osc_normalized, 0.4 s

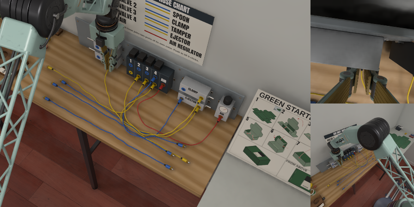R 912 83 911, -2 0 -100, -10 -100 0, 11. Base. Camera 33 -484 2098, 54 20 -82, 42 -91 5

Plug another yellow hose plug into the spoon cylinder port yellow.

[0.008, 0.000, 0.001, 0.000, 0.000, 0.000, 1.00, 0.000, 0.000, 0.000]
